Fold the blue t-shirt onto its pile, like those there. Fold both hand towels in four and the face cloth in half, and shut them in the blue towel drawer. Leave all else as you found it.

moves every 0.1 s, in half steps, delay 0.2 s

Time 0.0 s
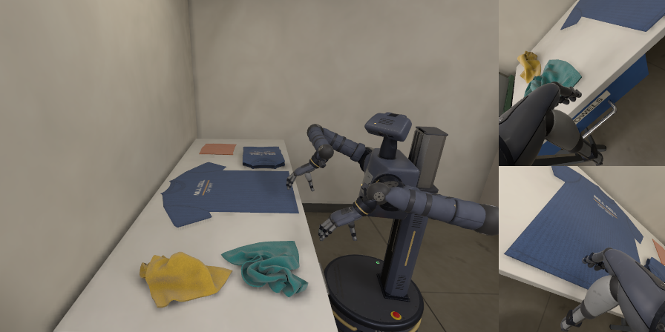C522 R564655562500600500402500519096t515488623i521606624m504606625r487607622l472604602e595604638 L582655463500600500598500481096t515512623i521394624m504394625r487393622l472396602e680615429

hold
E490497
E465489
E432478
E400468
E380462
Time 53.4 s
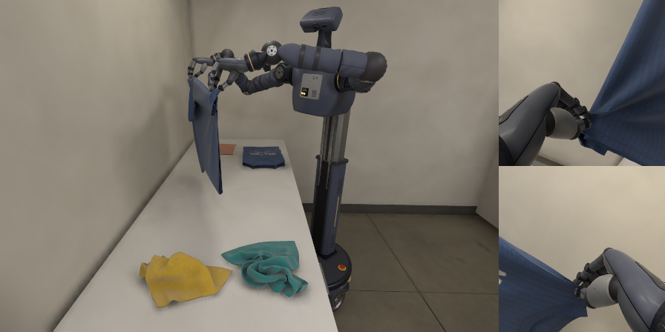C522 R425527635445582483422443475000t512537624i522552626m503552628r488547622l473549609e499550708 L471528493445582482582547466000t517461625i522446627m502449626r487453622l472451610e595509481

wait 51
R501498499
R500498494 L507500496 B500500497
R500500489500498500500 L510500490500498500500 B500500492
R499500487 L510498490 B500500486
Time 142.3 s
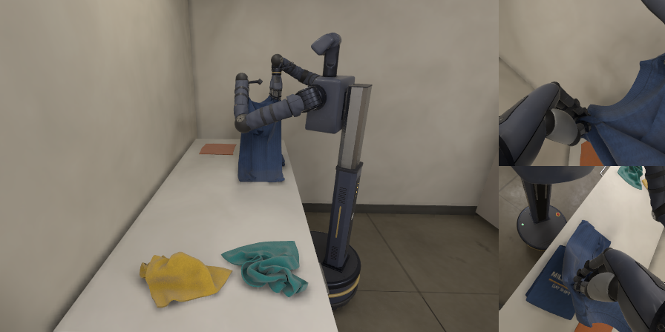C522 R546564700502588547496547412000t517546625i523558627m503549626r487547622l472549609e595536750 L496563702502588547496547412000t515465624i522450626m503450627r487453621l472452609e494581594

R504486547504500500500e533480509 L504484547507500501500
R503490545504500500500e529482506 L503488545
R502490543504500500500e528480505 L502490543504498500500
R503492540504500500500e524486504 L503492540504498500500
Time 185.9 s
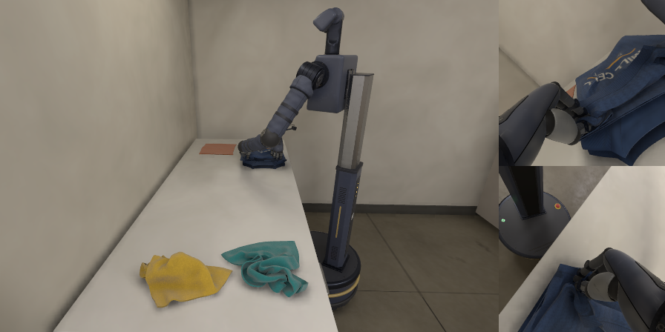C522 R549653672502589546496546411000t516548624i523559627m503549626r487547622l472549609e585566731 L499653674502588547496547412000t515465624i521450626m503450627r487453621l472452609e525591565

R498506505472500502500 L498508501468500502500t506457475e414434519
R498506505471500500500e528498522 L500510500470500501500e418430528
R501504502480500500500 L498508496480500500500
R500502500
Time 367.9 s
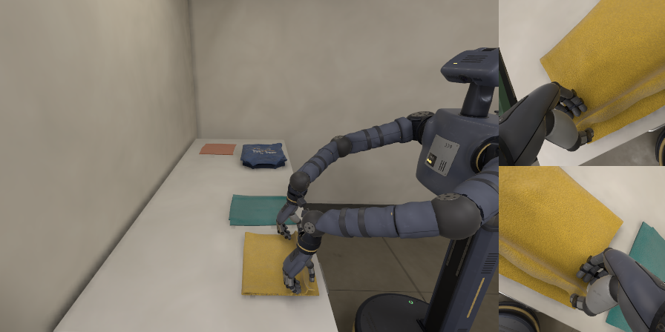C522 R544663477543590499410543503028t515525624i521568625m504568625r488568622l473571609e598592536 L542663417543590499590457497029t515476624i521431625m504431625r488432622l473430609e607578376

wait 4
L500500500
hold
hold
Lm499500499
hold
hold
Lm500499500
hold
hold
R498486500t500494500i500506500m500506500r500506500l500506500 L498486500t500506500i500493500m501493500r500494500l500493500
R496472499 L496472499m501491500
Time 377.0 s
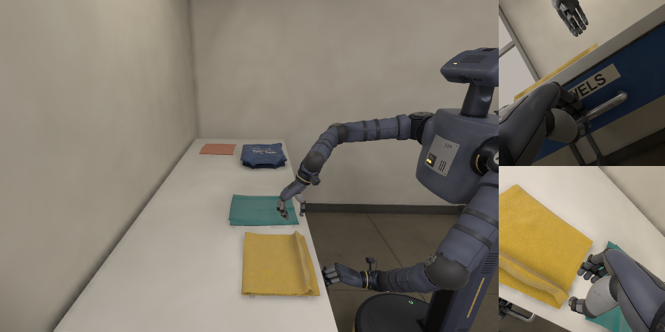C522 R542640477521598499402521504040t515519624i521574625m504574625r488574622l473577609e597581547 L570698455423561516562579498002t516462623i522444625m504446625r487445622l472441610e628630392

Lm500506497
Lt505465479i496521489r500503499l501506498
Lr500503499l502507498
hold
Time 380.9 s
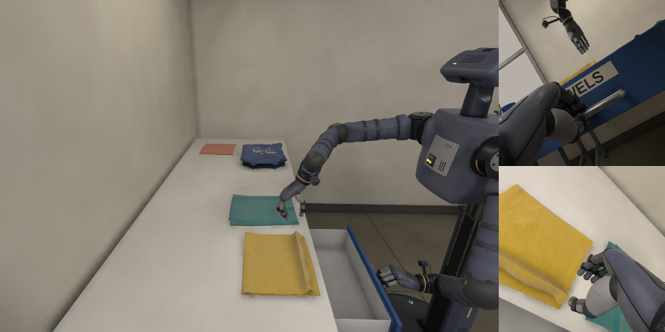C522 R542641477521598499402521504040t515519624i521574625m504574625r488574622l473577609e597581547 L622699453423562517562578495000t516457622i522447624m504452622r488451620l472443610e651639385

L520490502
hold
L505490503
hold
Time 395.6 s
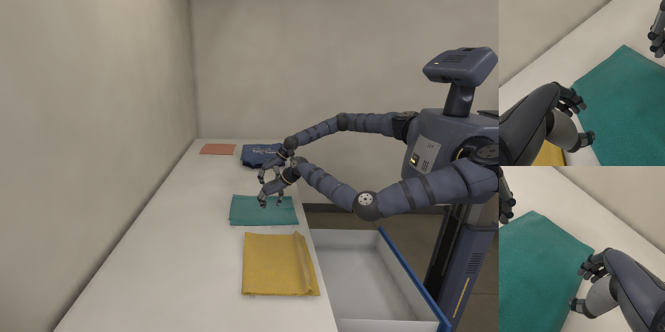C522 R522648560501599487400500495040t515519624i521574625m504574625r488574622l473577609e618580601 L521648512502599512599500488040t515480624i521426625m504425625r487425621l473423609e588606434

hold
hold
hold
hold
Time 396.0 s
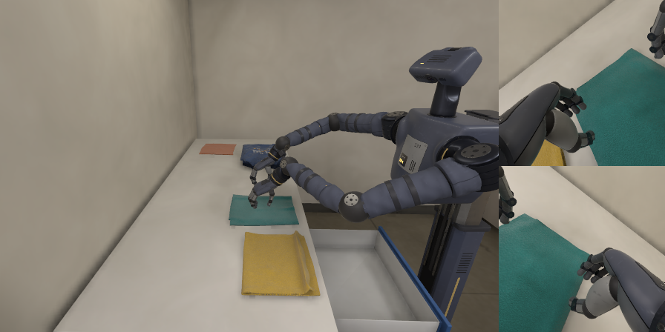C522 R518647560501599487400500495040t515519624i521574625m504574625r488574622l473577609e612580601 L516647512501599512599500488040t515480624i521426625m504425625r487425621l473423609e582606434

hold
hold
hold
R502512498 L506514501e498498500
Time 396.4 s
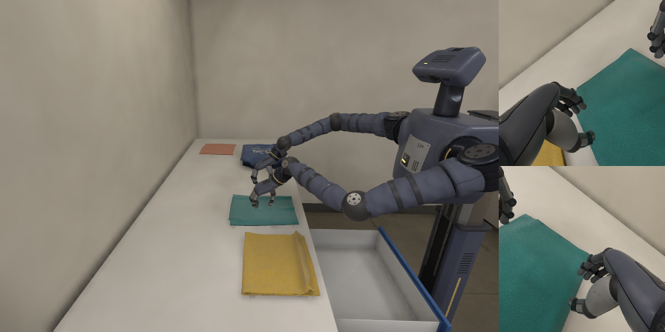C522 R517648560501599487400500495040t515519624i521574625m504574625r488574622l473577609e612580601 L515648512502599512599500488040t515480624i521426625m504425625r487425621l473423609e582606434

R496534499500498500500 L500534502500498500500e498496500
R494546499 L497544504500496500500e498494502
R494542499 L499542506e497492504
R498538498 L503540505500498500500e499494504
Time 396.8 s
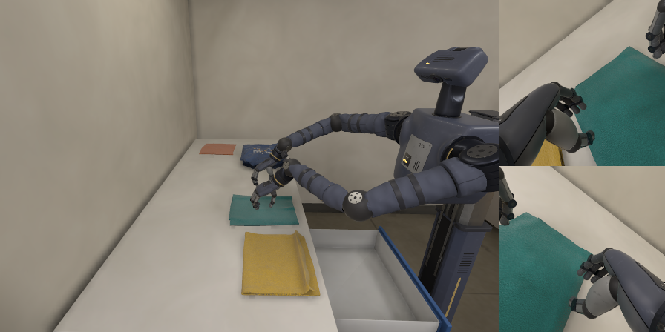C522 R517652560501599487400500494040t515519624i521574625m504574625r488574622l473577609e611582600 L516652512501599512599500489040t515480624i521426625m504425625r487425621l473423609e582605434

R498536498502498502500 L504538503500498500500e499494506
R498534500 L500534500e499496506
R498528500 L498528500e501498504
R500516500 L500516500
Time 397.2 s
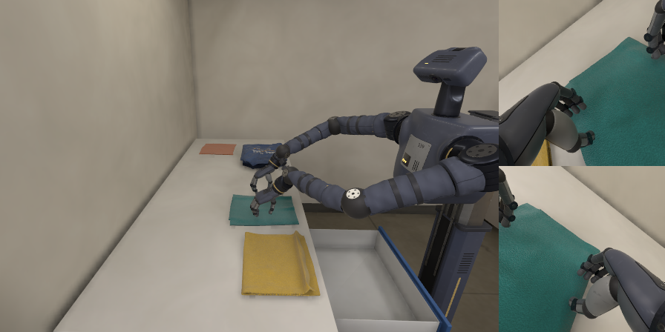C522 R516660560501599488400500493040t515519624i521574625m504574625r488574622l473577609e609585598 L516660513501599512600500491040t515480624i521426625m504425625r487425621l473423609e582604435

hold
hold
hold
R500500500 L500500500
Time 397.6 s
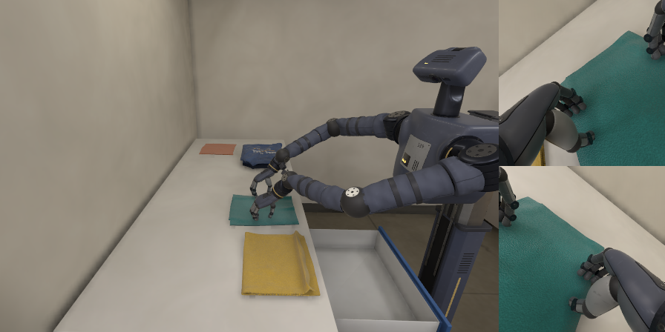C522 R516664560500599488400499493040t515519624i521574625m504574625r488574622l473577609e609587597 L516664513501599512600500491040t515480624i521426625m504425625r487425621l473423609e582604436

R500504500 L500504500
R500506500 L500506500
R500506498 L500508502
R500506498 L500508502
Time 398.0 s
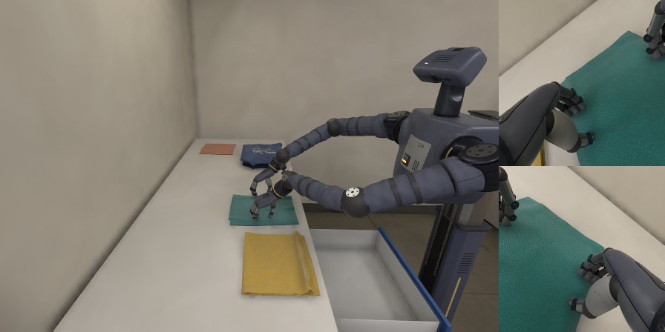C522 R516664560500599488400499493040t515519624i521574625m504574625r488574622l473577609e609587597 L516664513501599512600500491040t515480624i521426625m504425625r487425621l473423609e582605436

R500508498 L502508500
R500508498 L502508500
L500510500
L500510500m500500501
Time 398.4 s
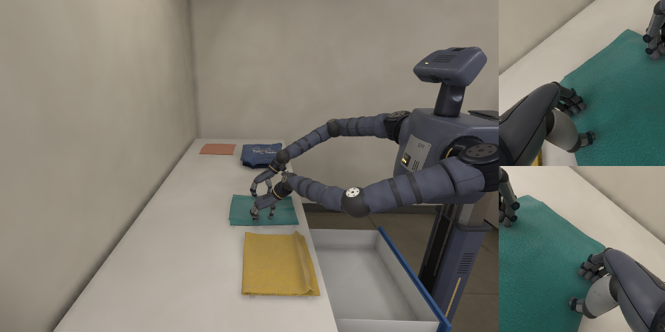C522 R516665560500599488400499493040t515519624i521574625m504574625r488574622l473577609e608588597 L516666514501599512600500491040t515480624i521426625m504425625r487425621l473423609e582605437

R500506498m500501501 Lt500501500
R500508500 L500510500
Li500499501
hold
hold
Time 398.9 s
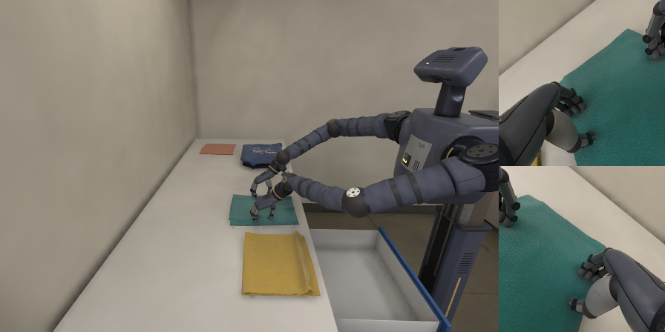C522 R516665560500599488400499493040t515519624i521574625m504574625r488574622l473577609e608588597 L516666514500599512600501491040t515481624i521426626m504426625r487425621l473423609e583605437

Rt500505500i500495500m500495500r500494500l500495500 Lt500495500i500506500m500505500r500505500l500505500
R500508498 Li500507499
R500510498i500495500m500495500r500494500l500495500 Li500507499r500505500l500505500
Rt500505500i500494500m500495500r500494500l500495500 Lt500496500i500506499m500504500r500505500l500505500
R500510500r500494500l500495500 L500512500t500496500i500505500m500504500r500505500l500505500
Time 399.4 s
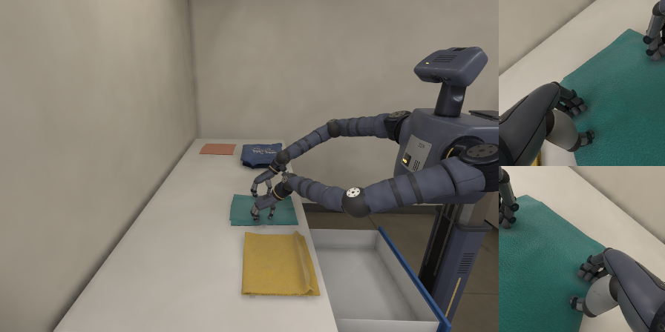C522 R516666559500599488400499493032t515523624i521570625m504570625r488569622l473572609e608588597 L516666514500599512600501491032t515478624i521431625m504431625r487430621l473428609e583605437

Rt500505500i500494500m500496500r500494500l500495500 Lt500496500m500504501r500505500l500505500
Rt500505500i500494500m500496501r500494500l500495500 Lt500495500i500504500m500503501r500505500l500505500
Rt500505500i500494500m500496501r500494500l500495500 Lt500494500i500505500m500504501r500505500l500505500
R500512500t500506500i500493500m500496501r500494499l500495500 Lt500494500i500505500m500504500r500505500l500505500
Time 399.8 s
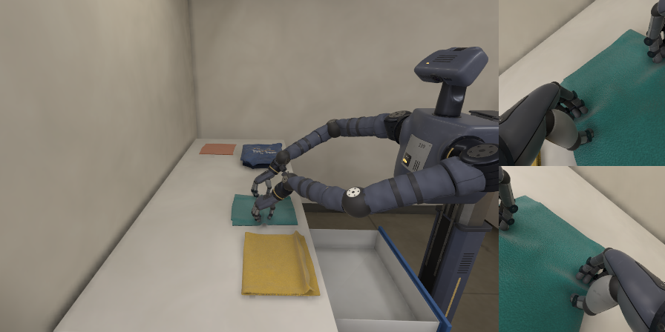C522 R516666559500599488400499493023t515526625i521563626m504565625r488561622l472566609e608588597 L516666514500599512600501491025t515476625i521436625m504435625r487436621l473434609e583605438

Rt500506500i500493500m500495500r500494499l500495500 Lt500493500i500505500m500504500r500505500l500505500
Rt500507499i500493499m500495500r500494500l500495500 L498512498t500493500i500506500m500504501r500505500l500505500
Rt500507499i500492499m500495500l500495500 Lt500492500i500506500m500504501r500505500l500505500
Rt500508499i500492499m500495500r500495500l500495500 L498512498t500491499i500506499m500504500r500505500l500505500
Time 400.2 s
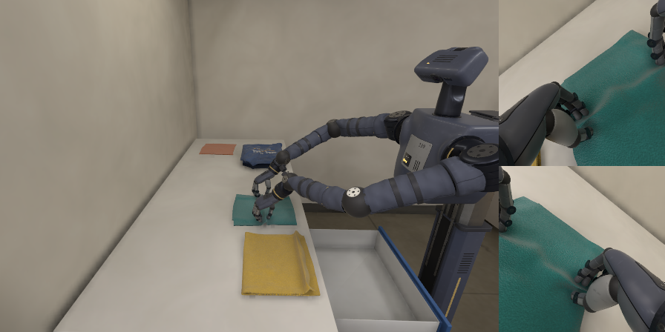C522 R516666559499599488400499493012t515530625i521557626m504559625r488554622l472560609e608588597 L516666514500599512600501490016t515472625i521441626m504440625r487442622l472441609e583605438

Rt500503499m500495500r500495500l500495500 Lt500491499i500507500m500505500r500505500l500505500
Ri500492498m500495500l500495500 Lt500496499i500507499m500505500r500506500l500506500
Rt500512497i499492497m500498499l500494500 Lm500505500r500506500l500506500
Rt502530489i498484493m500494496 Li500502499m500506500
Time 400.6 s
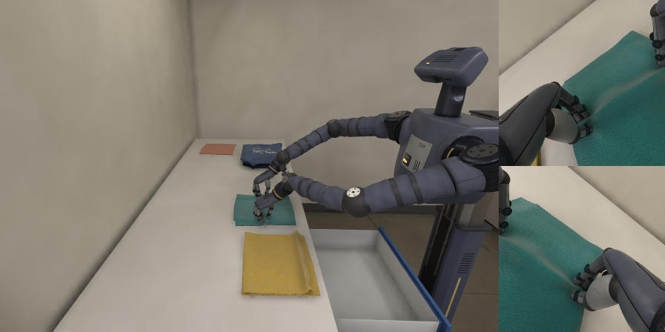C522 R516665559499599488400498493009t515530625i522552626m504555626r488548622l472553609e608588597 L516665514500599512600501491008t515469626i521446627m504445626r487448622l472447610e583605437

Rt505544478i497477488m500490494 Lm500506500
Rt506547473i496474486m501489494l501499500 Lm500506500
Rt506545474 Lt501476493i499511496m500505497
R500512502500500498500i496473486 L500514498500498498500t504460483i498520491m501509494
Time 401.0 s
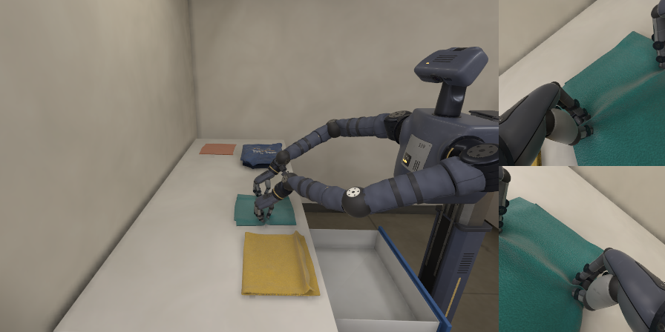C522 R516666559500599488400499493001t515536624i522551626m504552623r488547622l472549609e608588597 L516665514500599512600501491007t516471626i521450626m504449627r487452622l472451609e583605437

Rm500490495 Lt506449471i496526485m501513491
Rt506544474i496472485 Lt506451472
R500514502
Li496527485m499513492
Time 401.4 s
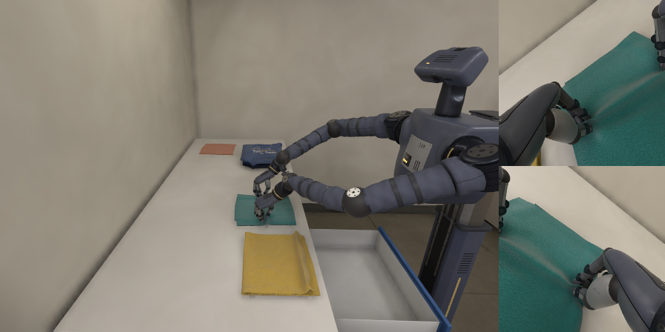C522 R516666559500599488400499493000t516536624i522551626m506552624r488547622l473549609e608588597 L516665514500599513600501491002t516467625i522450626m506449626r487453622l472451609e583605437

R502512502 L500512500
hold
hold
hold
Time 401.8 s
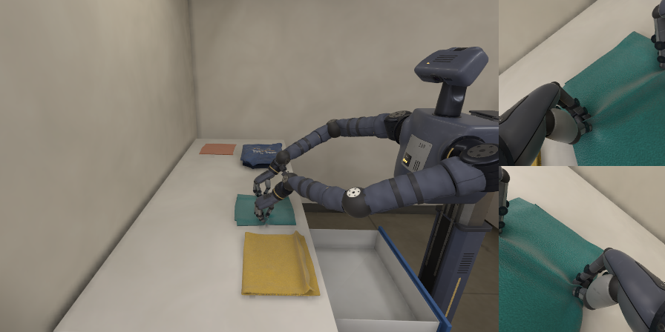C522 R516666559500599488400499493000t516536624i522551626m506552624r488547622l473549609e608588597 L516665514500599513600501491002t516466625i521449626m504449626r487453622l472451609e583605437

hold
hold
R500514502
hold
L498510498
R500512502
L498512498
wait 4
R500510502 L498510498
R500502502e500492498 L498502498e502492500
R500488502e500480498 L498488498e502480502
R500474502e500466498 L500474500i496528485m501514492e502466502
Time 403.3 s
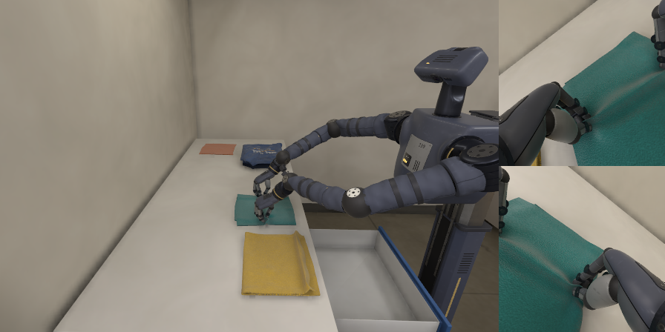C522 R516665559500599488400499493000t516536624i522551626m506552624r488547622l473549609e608587597 L516665514500599513600501491002t516466625i521449626m504449626r487453622l472451609e583605437

R502458500t506544474e500458500 L502458500e500458500
R502444498e502452502 L502444498e498454498
R502442498e502452502 L500442498t506453473e496452497
R500452500e500454500 L500452500e498454500
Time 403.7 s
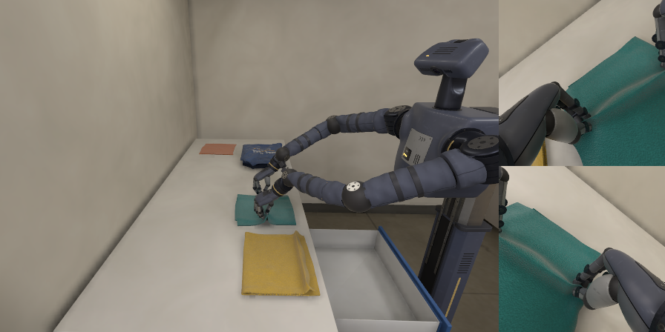C522 R516660559501599488400500493000t516537624i522551626m506552624r488547622l473549609e608582597 L516660514501599512600500491002t516466625i522449626m503449625r487453622l472451609e583599437

R498460500e498458500 L500460500e500458500
R498462500e498460498 L500462500e500460500
R500460500e500460500 L500460500e500460500
R502460500e500462500 L500460498e500460500
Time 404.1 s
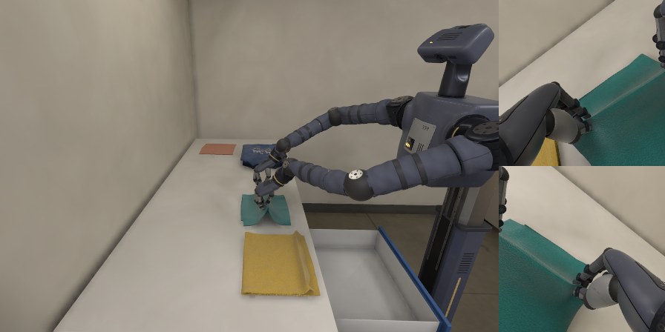C522 R516648559500599488400500493000t516537624i522552626m506552624r488547622l473549609e608570597 L516648514501599512600500491001t516466625i522449626m503450625r487453622l472451609e582587437

R502458498e500460500 L500460498e500460500
R500458498e500458500 L500460500e500460500
R500462500e498462500 L500462500e500462502
R500464500e500464500 L500462500e500462500
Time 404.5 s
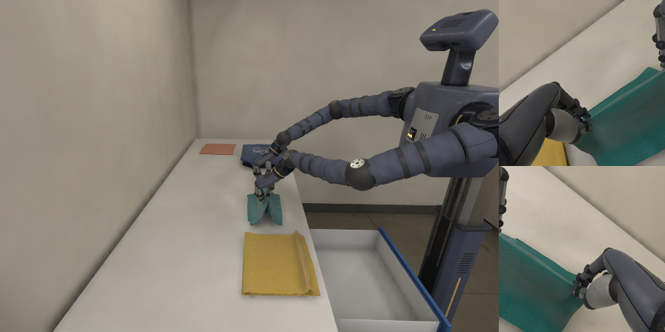C522 R516639559500599488400500493000t516537624i522552626m506552624r488547622l473549609e608561597 L516639514501599512600500491001t516466625i522449626m503450625r487453622l472451609e582578437

R500464500e500464500 L500462500e500462500
R500464500e500464500 L500464500e502464500
R500464500e500462500 L500464498e502464500
R500460498e500460500 L500460498e500460500
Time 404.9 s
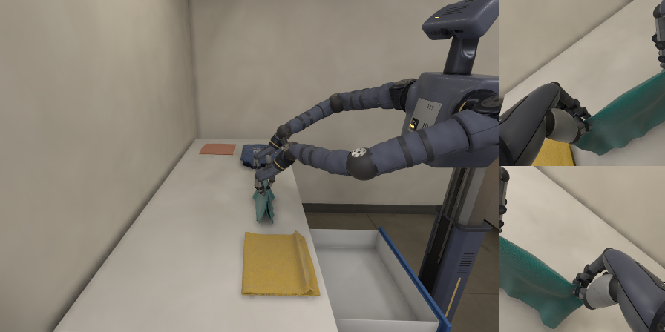C522 R516631559500599488400500493000t516537624i522552626m506552624r488547622l473549609e609553597 L516631514501599512600500491001t516466625i522449626m503450625r487453622l472451609e582570437

R500462498e500460500 L500462500e500460500
R502470500e498466498 L502472500e502464502
R502482500e498476498 L502484500e504474503
R500494500 Le504490503
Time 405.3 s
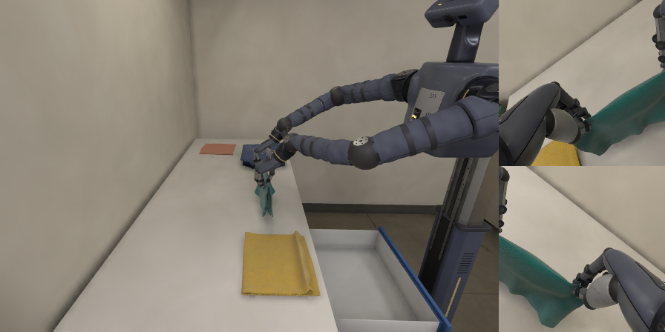C522 R516624559500599488400500493000t516537624i522552626m506552624r488547622l473549609e608545597 L516623514501599513600500491001t516466625i522449626m503450625r487453622l472451609e583562437

hold
hold
hold
hold
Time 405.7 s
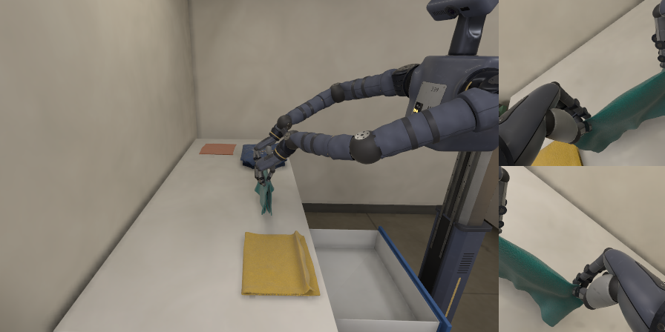C522 R516622559500599488400500493000t516537624i522552626m506552624r488547622l473549609e608544596 L516622514501599512600500491001t516466625i522449626m503450625r487453622l472451609e583561438

hold
L500498498
hold
hold
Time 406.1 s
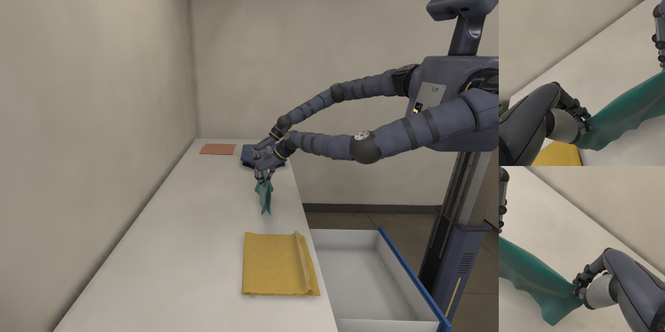C522 R516622559500599488400500493000t516537624i522552626m506552624r488547622l473549609e608544596 L516622514501599512600500491001t516466625i522449626m503450625r487453622l472451609e583561437

hold
hold
hold
hold
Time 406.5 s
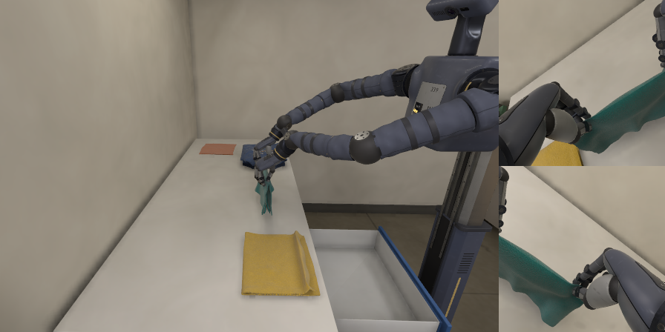C522 R516622559500599488400500493000t516537624i522552626m506552624r488547622l473549609e608543596 L516622514501599512600500491001t516466625i522449626m503450625r487453622l472451609e583561437

hold
hold
hold
hold
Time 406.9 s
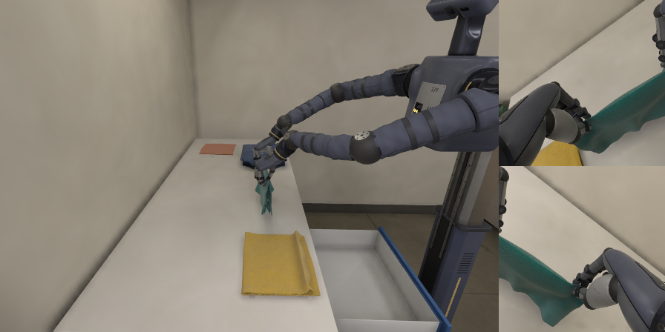C522 R516622559500599488400500493000t516537624i522552626m506552624r488547622l473549609e608543596 L516622514501599512600500491001t516466625i522449626m503450625r487453622l472451609e583561437

hold
hold
hold
hold
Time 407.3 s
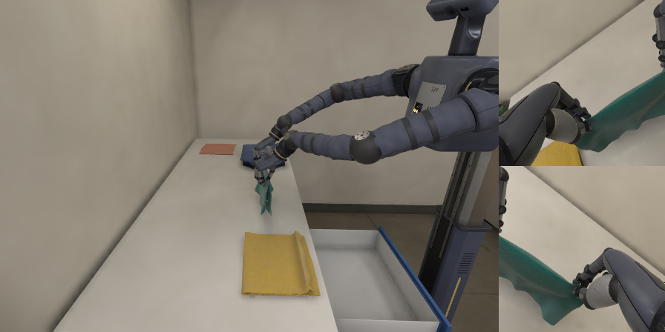C522 R516622559500599488400500493000t516537624i522552626m506552624r488547622l473549609e608543596 L516622514501599512600500491001t516466625i522449626m503450625r487453622l472451609e583561437

hold
hold
hold
hold
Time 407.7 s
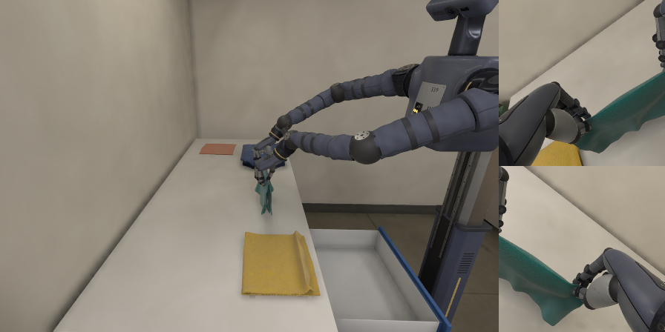C522 R516622559500599488400500493000t516537624i522552626m506552624r488547622l473549609e608543596 L516622514501599512600500491001t516466625i522449626m503450625r487453622l472451609e583561437

hold
hold
hold
hold
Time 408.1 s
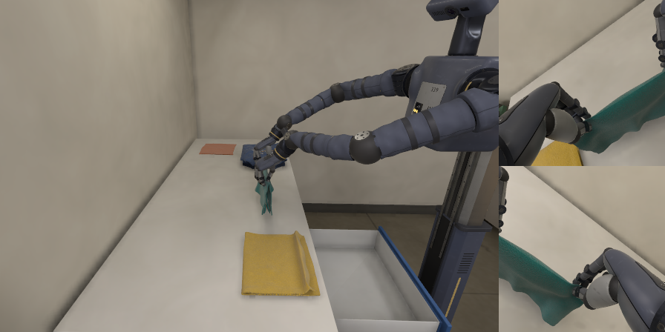C522 R516622559500599488400500493000t516537624i522552626m506552624r488547622l473549609e608543596 L516622514501599512600500491001t516466625i522449626m503450625r487453622l472451609e583561437

hold
R508498491 L505496493
R513496484 L511496484e491496472
R516494479 L517496477
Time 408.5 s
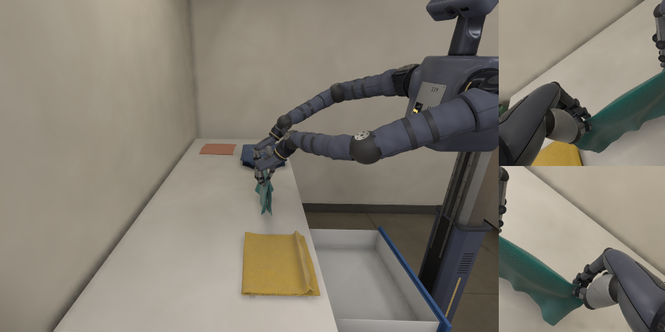C522 R517622559500599488400500493000t516537624i522552626m506552624r488547622l473549609e608543597 L516622513501599512600500491001t516466625i522449626m503450625r487453622l472451609e583561436

R517492477 L517494475
R519494475 L519494475
R520494473 L519494475
R520494473500502498500 L520496473
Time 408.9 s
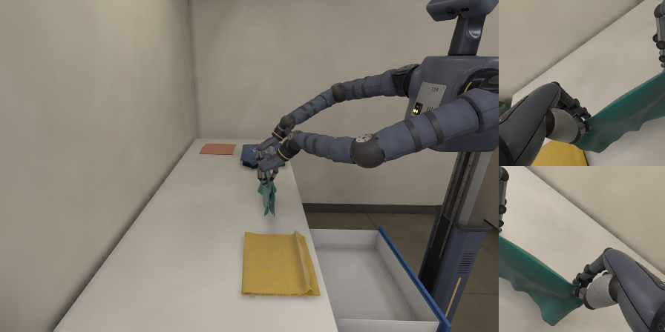C522 R520621554500599488400499493000t516537624i522552626m506552624r488547622l473549609e610544598 L520621508500599512600501492001t516466625i522449626m503450625r487453622l472451609e581561428

R522494472 L520496469
R524496470 L523496468
R525496468 L525494466
R525494466 L525494466
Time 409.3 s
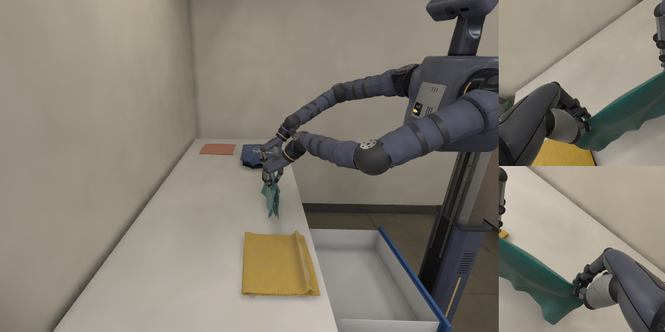C522 R525620548501599488400500494000t516537624i522552626m506552624r488547622l473549609e611544598 L524620502500599512600501492001t516466625i522449626m503450625r487453622l472451609e582563420

R525494464 L525496464e503498456
R528496463 L526496462
R530496459 L528496461
R531496457498502500500 L530498459
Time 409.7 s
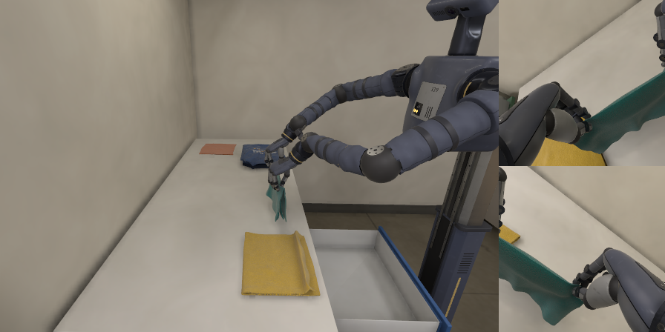C522 R530619541501599488400500494000t516537624i522552626m506552624r488547622l473549609e612545598 L530619495500599513600501492001t516466625i522449626m503449625r487453622l472451609e582563410

R531496457 L531498457
R533498456500500500500 L532498453
R534498452e491508492 L534498452
R536500450e490508490 L534500450e515496446
